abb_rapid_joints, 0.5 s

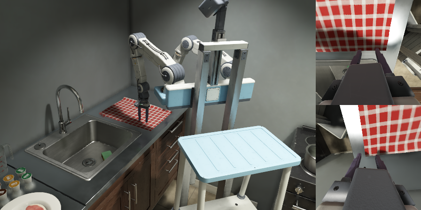R joints -32 66 94 -1 20 -90, 658 53 970, 0 0 -100, 84 54 0, 44. L joints 28 61 136 1 -18 -69, 502 301 970, 0 0 -100, -65 -76 0, 42. Torso joints 975. Camera -1027 664 1886, 85 -26 -45, -28 -96 3
T_ROB_R: MoveAbsJ [-32.3,66.2,93.8,-0.6,20.2,-90.0], vmax, fine, tool0;
T_ROB_R: g_MoveTo 43.7;
T_ROB_L: MoveAbsJ [27.5,61.4,136.4,0.5,-17.8,-68.8], vmax, fine, tool0;
T_ROB_L: g_MoveTo 42.5;
Set_torso [974.8];

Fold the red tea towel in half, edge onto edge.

T_ROB_R: MoveAbsJ [-32.8,69.6,91.4,-0.7,19.2,-100.0], vmax, fine, tool0;
T_ROB_R: g_MoveTo 44.2;
T_ROB_L: MoveAbsJ [22.4,68.5,142.2,0.3,-30.7,-69.1], vmax, fine, tool0;
